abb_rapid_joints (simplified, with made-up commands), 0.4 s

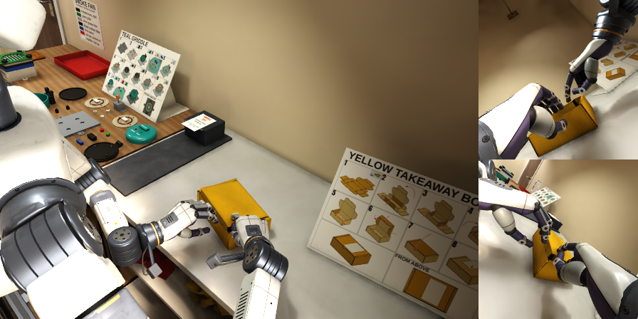R joints 20 55 -38 114 87 -36 -38, 474 -130 862, 20 38 -90, 42 80 43, 0, tips 33 78 94, 30 108 122, 5 40 64, -10 38 59, -22 38 55. L joints 26 15 -90 113 -66 -91 83, 424 -51 877, 81 -4 -58, -58 2 -81, 21, tips 15 -29 124, 21 -65 126, 4 -66 126, -13 -65 122, -28 -67 109. Torso joints 682. Base. Camera 72 -609 1575, 50 64 -59, 81 -58 6
T_ROB_R: MoveAbsJ [19.8,54.7,-38.3,114.4,87.4,-35.6,-37.7], v10, fine, tool0;
T_ROB_R: g_MoveTo 0.0;
T_ROB_R: Set_thumb [33.2,78.0,94.1];
T_ROB_R: Set_index [29.8,107.6,121.7];
T_ROB_R: Set_middle [5.0,39.8,64.0];
T_ROB_R: Set_ring [-9.9,37.7,59.0];
T_ROB_R: Set_little [-22.0,37.6,54.5];
T_ROB_L: MoveAbsJ [25.7,14.7,-89.6,112.8,-65.6,-90.6,82.8], v10, fine, tool0;
T_ROB_L: g_MoveTo 20.9;
T_ROB_L: Set_thumb [15.3,-29.4,124.1];
T_ROB_L: Set_index [21.2,-64.7,125.9];
T_ROB_L: Set_middle [3.8,-65.9,125.7];
T_ROB_L: Set_ring [-12.9,-64.6,121.6];
T_ROB_L: Set_little [-27.7,-67.0,108.7];
Set_torso [682.2];
Set_base [0.0,0.0,0.0];

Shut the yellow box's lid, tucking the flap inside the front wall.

T_ROB_R: MoveAbsJ [19.0,53.6,-39.4,112.6,86.5,-35.1,-39.3], v60, fine, tool0;
T_ROB_R: g_MoveTo 0.4;
T_ROB_R: Set_thumb [33.2,78.1,94.1];
T_ROB_R: Set_index [28.9,105.7,123.2];
T_ROB_R: Set_middle [4.9,39.8,64.0];
T_ROB_R: Set_ring [-9.9,37.8,58.9];
T_ROB_R: Set_little [-21.5,37.4,54.9];
T_ROB_L: MoveAbsJ [26.3,13.4,-87.8,122.0,-60.0,-94.8,72.8], v150, fine, tool0;
T_ROB_L: g_MoveTo 20.0;
T_ROB_L: Set_thumb [15.2,-29.5,124.1];
T_ROB_L: Set_index [21.3,-64.4,125.1];
T_ROB_L: Set_middle [3.8,-64.9,125.3];
T_ROB_L: Set_ring [-13.0,-64.5,121.7];
T_ROB_L: Set_little [-27.8,-67.0,108.7];
Set_base [0.0,-0.1,0.0];
